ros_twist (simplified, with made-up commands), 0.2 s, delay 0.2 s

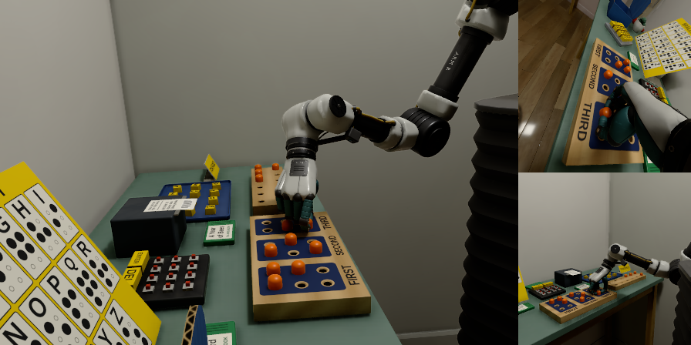R 485 -246 27, 0 0 -100, 71 71 0, 8, tips 18 31 106, 18 62 108, 6 44 65, -10 41 58, -22 41 52. Base. Camera 945 370 365, -49 -83 -27, -85 52 -6

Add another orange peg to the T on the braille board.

twist: {linear: {x: 0.002, y: 0.002, z: 0.011}, angular: {x: 0.00, y: 0.00, z: 0.00}}
gripper: {position: 0.014}
thumb: {thumb_x: 0.000, thumb_y: -0.025, thumb_z: 0.014}
index: {index_x: 0.000, index_y: 0.027, index_z: 0.001}
middle: {middle_x: 0.000, middle_y: 0.000, middle_z: 0.000}
ring: {ring_x: 0.000, ring_y: 0.000, ring_z: 0.000}
little: {little_x: 0.000, little_y: 0.000, little_z: 0.000}
cmd_vel: {linear: {x: 0.000, y: 0.000}, angular: {z: 0.00}}
